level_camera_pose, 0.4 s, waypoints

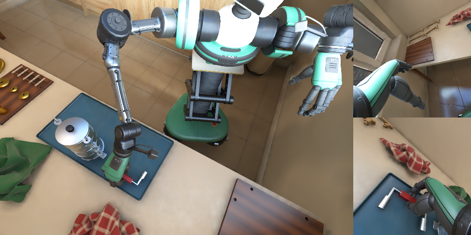R -149 692 124, 0 100 0, -48 0 -88, 12, tips 15 34 124, 22 60 125, 8 60 124, -10 40 64, -21 39 58. L 411 412 323, 0 100 0, 5 0 100, 96, tips 15 12 123, 21 -106 124, 4 -106 125, -13 -107 122, -28 -104 102. Base. Camera 710, 7 87 49, 100 -7 0
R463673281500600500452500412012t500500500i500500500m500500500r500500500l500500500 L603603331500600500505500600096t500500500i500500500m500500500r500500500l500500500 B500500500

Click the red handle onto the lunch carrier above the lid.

R463670281500600500452500412000t506544474i498477489m497478488r500500496l501501497
